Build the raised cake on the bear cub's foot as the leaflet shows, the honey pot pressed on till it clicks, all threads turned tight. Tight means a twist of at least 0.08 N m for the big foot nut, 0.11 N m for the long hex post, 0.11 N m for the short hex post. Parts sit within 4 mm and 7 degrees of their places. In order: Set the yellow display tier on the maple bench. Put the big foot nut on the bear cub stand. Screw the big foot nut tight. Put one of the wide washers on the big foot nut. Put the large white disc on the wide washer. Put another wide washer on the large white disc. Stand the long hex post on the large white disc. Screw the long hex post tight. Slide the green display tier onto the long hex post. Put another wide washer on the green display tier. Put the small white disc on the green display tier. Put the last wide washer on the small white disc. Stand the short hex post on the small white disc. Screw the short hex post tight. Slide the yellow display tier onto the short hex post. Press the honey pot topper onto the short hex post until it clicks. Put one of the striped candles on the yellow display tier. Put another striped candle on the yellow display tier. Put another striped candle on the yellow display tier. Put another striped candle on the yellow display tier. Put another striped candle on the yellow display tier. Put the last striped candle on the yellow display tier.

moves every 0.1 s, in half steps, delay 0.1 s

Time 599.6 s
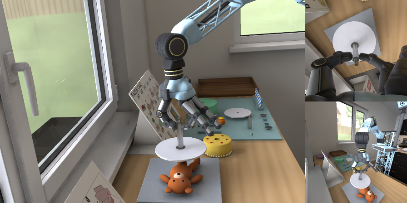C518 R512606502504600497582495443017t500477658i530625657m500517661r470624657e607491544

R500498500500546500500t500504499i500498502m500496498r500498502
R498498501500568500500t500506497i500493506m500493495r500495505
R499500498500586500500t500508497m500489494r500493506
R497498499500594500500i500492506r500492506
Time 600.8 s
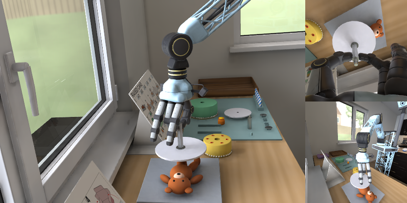C518 R511607502496600496429495430012t500479657i530602673m500514660r470603673e613482526

R498498501500594500500
R498498501500594500500i500496502
R500498500500594500500
R500500500500594500500
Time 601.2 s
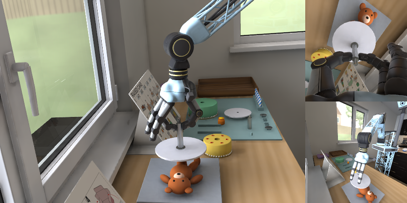C518 R511606502495600500401495491012t500479657i530597675m500514660r470598675e615482517

R500500500500594500500
R500498500500594500500
R501500502500594500500
R500500500499594498500e505520451
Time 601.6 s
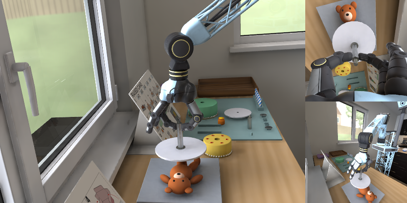C518 R511607503495600503417495556012t500479657i530595677m500514660r470598675e616483508

R500498500499594498500
R502500499500594500500
R502500499500594500500
R502500499499596498500
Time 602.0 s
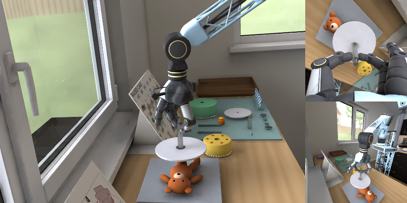C518 R511606503498600505471495596012t500479657i530595677m500514660r470598675e617487500

R502500499499596498500
R502500499500594500500
R502500499500594500500
R502500499499594498500
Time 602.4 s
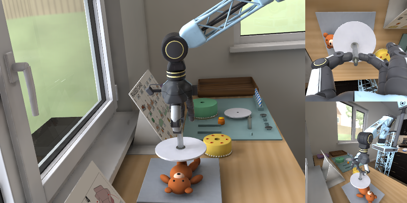C518 R512606503501600505539495592012t500479657i530595677m500515660r470598675e617491494

R502500499499594498500
R502500499499584498500
R502500499499566498500
R502500499500542500500
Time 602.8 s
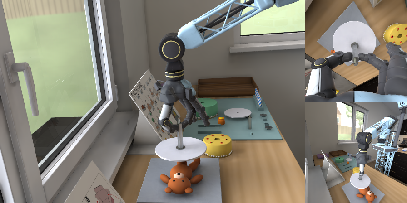C518 R512607502504600502586495551012t500479657i530595677m500515660r470598675e616495491

R502500499500518500500
R502500499500504500500
hold
hold
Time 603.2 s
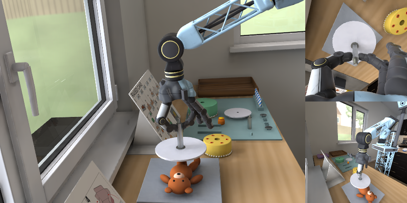C518 R512607502505600502592495539012t500479657i530595677m500514660r470598675e616495491

hold
R500498500500498500500t500506498m500491496
R500498500500496500500t500502499m500497499
R500500500500492500500t500499500m500499500
R500500500500488500500m500501500
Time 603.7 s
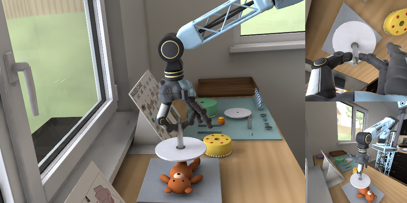C518 R512606502505600502590495542013t500479658i530595677m500515661r470598675e616495491

R500500500500474500500t500499500
R500500500500456500500t500499500m500501500
R499500503500432500500t500497499m500502499e504492505
R499500503501416502500t500493500i500509496m500508499r500507496
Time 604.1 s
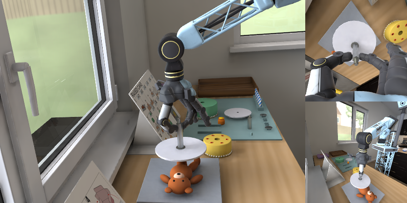C518 R512606502504600503573495568017t500477657i530595677m500517661r470598675e616494492

R499500503501408502500t500494500i500517491m500508499r500515491
R499498503500408500500t500497501i500518489r500520487
R499498503500408500500t500500501i500514490m500502500r500518487
R500498500500408500500t500502500i500512491
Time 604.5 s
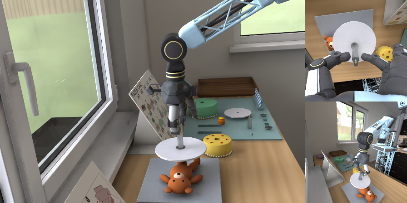C518 R511607503501600505516495599029t500473658i530612667m500525660r470617664e616490497

R500498500501408502500t500502500i500512491m500499500r500507494
R498498501501408502500
R498498501501408502500
R497500499500408500500i500501499r500502498
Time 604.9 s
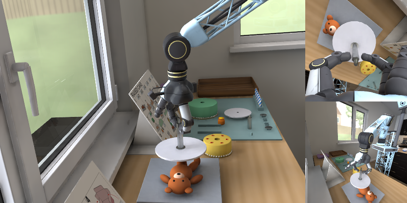C518 R511607503497600505451494587027t500474658i530624658m500524660r470624658e617486503

R500498500500408500500r500501499
R500500500500408500500
R500498500500408500500i500501499
R499498498500408500500
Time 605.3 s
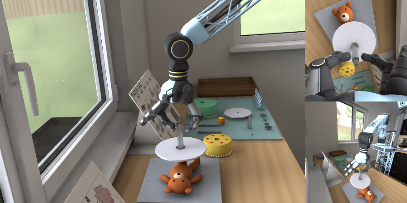C518 R511607502495600502407495537027t500474658i530624657m500524660r470624657e616483511

R500498500500408500500
R502500499500408500500
R500500500500408500500
R502500499500408500500
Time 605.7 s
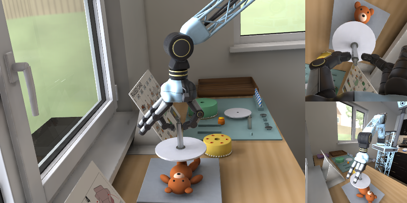C518 R511606502495600499404495471027t500474658i530625657m500524660r470624657e614482521

R502500499500408500500
R502500499500408500500
R500500500500408500500
R502500499500406500500
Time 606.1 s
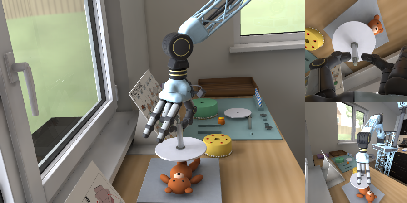C518 R511607501497600496443495418027t500474658i530625657m500524660r470624657e612483530

R502498499500404500500e490514534
R503498501500404500500
R503500501500404500500
R503502501500404500500
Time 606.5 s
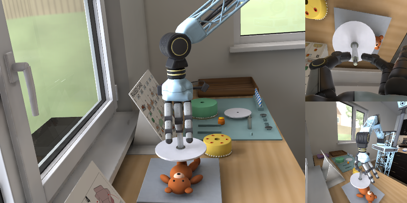C518 R511607501500600495510495401027t500474658i530625657m500524660r470624657e610486537

R501500502500404500500
R501500502500404500500
R503500501500404500500
R503500501502416499500
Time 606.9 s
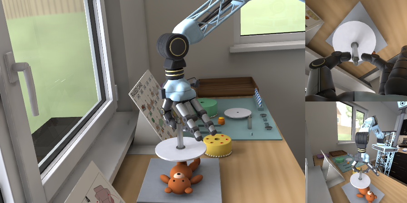C518 R512607502504600496572495430027t500474658i530625657m500524660r470624657e608490543

R500498500500436500500
R501500502500460500500
hold
R502500499
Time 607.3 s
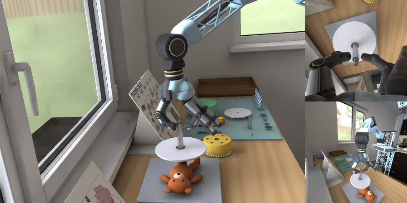C518 R512607502505600498590495457027t500474658i530625657m500524660r470624657e607492546

hold
hold
R500500500500502500500t500503500m500497500
R502498499500504500500t500505500m500495500
